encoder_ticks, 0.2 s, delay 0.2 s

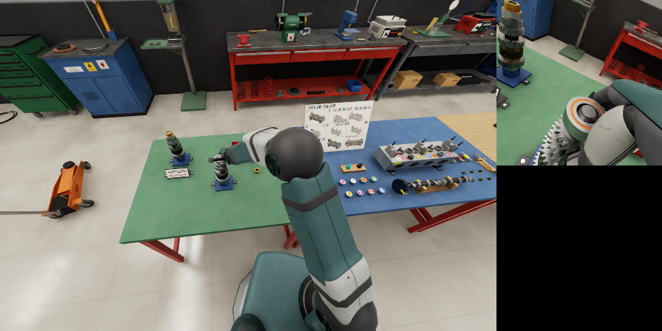R joints -47 40 100 -2 31, 474 490 179, -13 32 -94, 92 39 0, 53, tips 15 10 125, 22 78 126, 4 78 125. Torso joints 697. Base. Camera 12 196 842, 59 19 -79, 30 -95 0
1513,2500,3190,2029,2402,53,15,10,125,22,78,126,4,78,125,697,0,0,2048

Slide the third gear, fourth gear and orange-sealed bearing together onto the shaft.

1512,2500,3191,2032,2402,71,15,3,125,21,89,126,4,88,125,697,0,0,2048
